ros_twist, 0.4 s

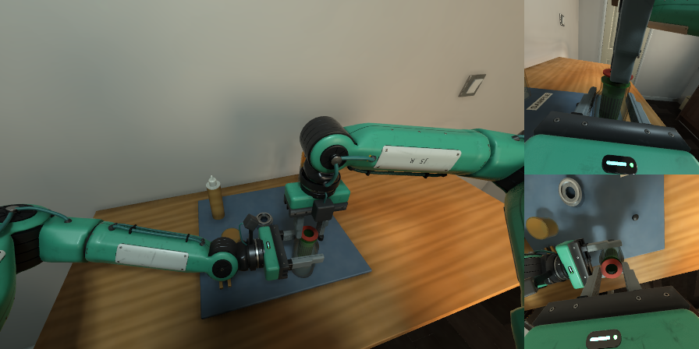R 415 -167 161, -1 -1 -100, 0 -100 1, 39. L 415 -183 101, 0 -100 -2, -100 0 -1, 57. Camera 141 -16 531, 79 -14 -60, -17 -99 0

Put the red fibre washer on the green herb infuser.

right_twist: {linear: {x: 0.002, y: -0.001, z: -0.017}, angular: {x: 0.00, y: 0.00, z: 0.00}}
right_gripper: {position: 0.031}
left_twist: {linear: {x: 0.000, y: 0.000, z: 0.000}, angular: {x: 0.00, y: 0.00, z: 0.00}}
left_gripper: {position: 0.049}
